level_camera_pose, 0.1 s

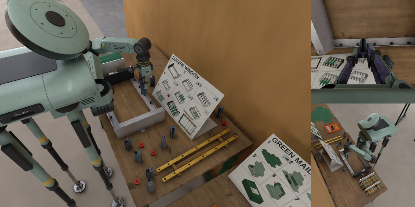R -62 720 840, 0 100 -1, -43 1 90, 21. Base. Camera 871, 0 72 69, 100 0 0
R484680460500600499457501590021 B500500500

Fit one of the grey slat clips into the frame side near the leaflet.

R479684475499600500456500590000
